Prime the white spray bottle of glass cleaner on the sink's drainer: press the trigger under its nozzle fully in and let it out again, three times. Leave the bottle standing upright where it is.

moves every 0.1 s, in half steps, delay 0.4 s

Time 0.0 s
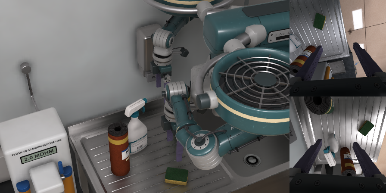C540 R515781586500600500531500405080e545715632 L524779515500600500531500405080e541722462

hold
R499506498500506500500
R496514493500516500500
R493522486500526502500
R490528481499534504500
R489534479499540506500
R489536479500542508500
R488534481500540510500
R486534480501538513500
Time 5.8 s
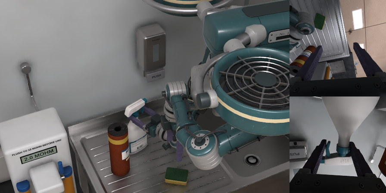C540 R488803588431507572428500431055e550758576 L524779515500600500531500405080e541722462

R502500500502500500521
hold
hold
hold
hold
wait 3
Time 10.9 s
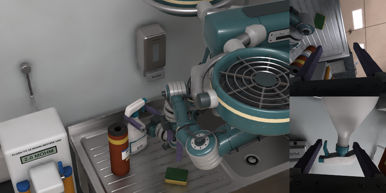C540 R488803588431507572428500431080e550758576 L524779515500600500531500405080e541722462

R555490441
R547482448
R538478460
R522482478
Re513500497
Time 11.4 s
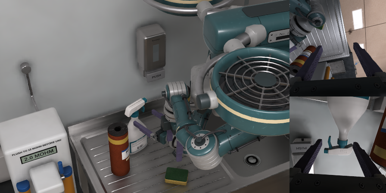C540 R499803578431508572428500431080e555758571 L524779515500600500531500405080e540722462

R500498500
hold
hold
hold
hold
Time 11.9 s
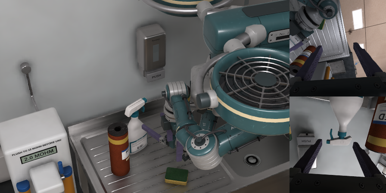C540 R505800572431508572428500431080e560758568 L524779515500600500531500405080e541722462

hold
hold
hold
hold
hold
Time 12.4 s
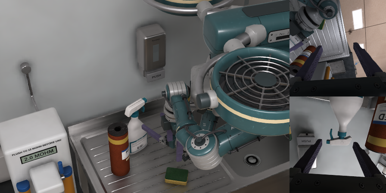C540 R505800571431507572428500431080e560758567 L524779515500600500531500405080e541722462

hold
hold
hold
hold
hold
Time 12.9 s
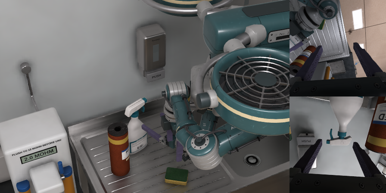C540 R505800571431507572428500431080e560758567 L524779515500600500531500405080e541722462

done
